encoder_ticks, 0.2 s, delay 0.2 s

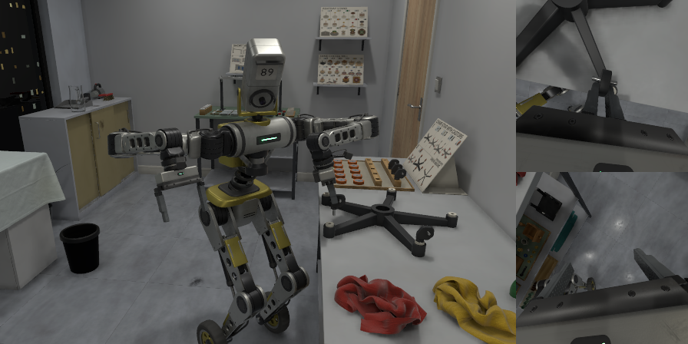R joints 81 111 -65 121 -83 81 11, 317 -470 183, 38 0 -93, 0 -100 0, 110. L joints 99 17 -93 106 -95 100 133, 408 46 126, 22 22 -95, 70 -71 0, 13. Torso joints 314. Base. Camera 1245 -947 634, -75 59 -31, 62 79 0
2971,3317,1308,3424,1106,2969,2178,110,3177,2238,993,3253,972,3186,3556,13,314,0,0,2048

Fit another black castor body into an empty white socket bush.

2971,3317,1308,3423,1107,2968,2177,110,3162,2156,971,3174,941,3178,3559,0,314,0,0,2048
